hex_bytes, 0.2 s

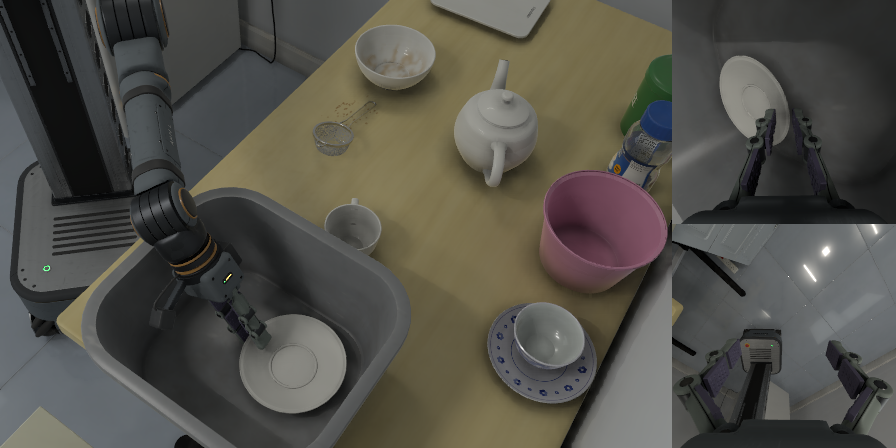R -648 757 424, 0 100 0, -98 0 -19, 106. L -74 907 454, 45 85 -28, -73 53 44, 22. Camera 940, 4 81 58, 100 -5 0

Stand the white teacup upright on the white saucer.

8008008008008008000017FF7FA7D1800800800CAF
